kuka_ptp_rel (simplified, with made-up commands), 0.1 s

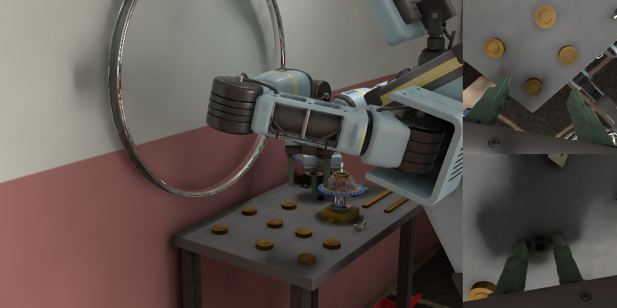R joints 122 39 -109 98 88 -71 -67, 524 -205 21, -1 0 -100, -81 -59 0, 30. L joints 136 37 -97 131 -80 84 -147, 370 124 172, 1 0 -100, -86 -51 -1, 70. Torso joints 346. Base. Camera -356 1330 620, 60 -76 -26, -79 -62 -1

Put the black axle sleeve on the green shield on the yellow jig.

R: PTP_REL {A1 -0.11, A2 -0.05, A3 -0.01, A4 -0.13, A5 -0.05, A6 0.07, A7 -0.05}
